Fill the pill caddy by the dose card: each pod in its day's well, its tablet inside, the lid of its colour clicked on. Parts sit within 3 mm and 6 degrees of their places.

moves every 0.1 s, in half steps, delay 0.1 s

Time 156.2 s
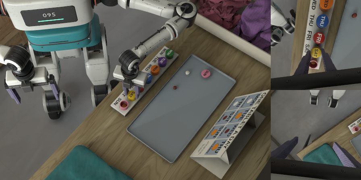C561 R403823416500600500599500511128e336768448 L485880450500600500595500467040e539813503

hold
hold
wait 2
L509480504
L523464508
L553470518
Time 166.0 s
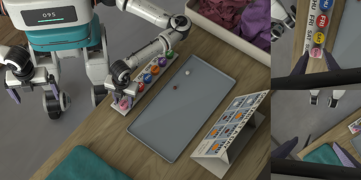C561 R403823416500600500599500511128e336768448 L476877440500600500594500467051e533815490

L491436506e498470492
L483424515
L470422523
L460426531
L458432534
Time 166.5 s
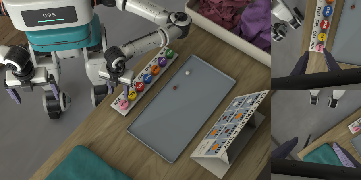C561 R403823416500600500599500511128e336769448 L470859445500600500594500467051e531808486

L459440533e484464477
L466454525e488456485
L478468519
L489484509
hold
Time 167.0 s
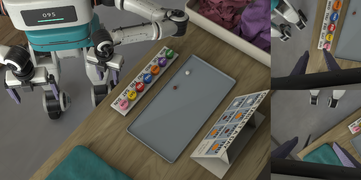C561 R403823417500600500599500511128e336768448 L463848451500600500594500467051e528800482

hold
hold
hold
hold
hold
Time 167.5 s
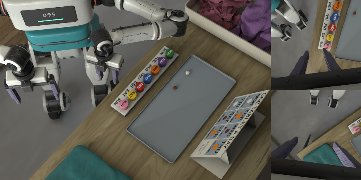C561 R403823416500600500599500511128e336768448 L463848451500600500594500467051e528800482

hold
hold
hold
hold
hold
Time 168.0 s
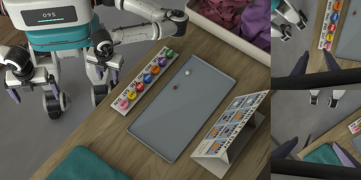C561 R403823416500600500599500511128e336768448 L463848451500600500594500467051e528800482

done
